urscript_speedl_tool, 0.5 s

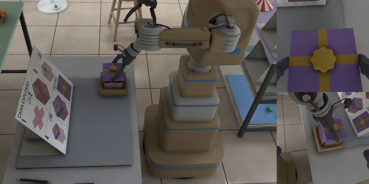R 51 903 1283, -30 68 -67, -96 -20 22, 126, tips 0 -74 146, 0 74 147. L -70 1076 1132, -57 82 -3, -6 0 100, 99, tips 0 59 147, 0 -57 147. Base. Camera 1203, 3 73 68, 100 -5 0

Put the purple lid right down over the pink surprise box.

speedl(in_tool([-0.001, 0.000, -0.001, 0.00, 0.00, 0.00]), a=5) # right
rq_move(0) # right
set_thumb([0.000, 0.000, 0.000]) # right
set_index([0.000, 0.000, 0.000]) # right
speedl(in_tool([-0.004, -0.006, 0.014, -0.06, -0.07, -0.04]), a=5) # left
rq_move(85) # left
set_thumb([0.000, 0.000, 0.000]) # left
set_index([0.000, 0.000, 0.000]) # left
set_base([0.000, 0.000, 0.000])
